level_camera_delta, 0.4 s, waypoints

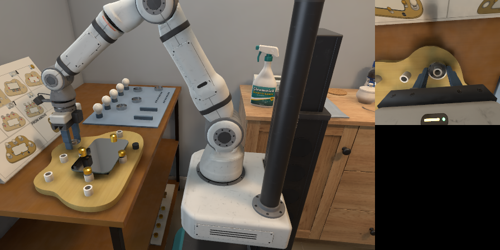R -387 442 731, 0 100 -1, 8 1 100, 46. Base. Camera 1261, 0 46 89, 100 0 0

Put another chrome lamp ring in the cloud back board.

R500502501500500499515 B500500500
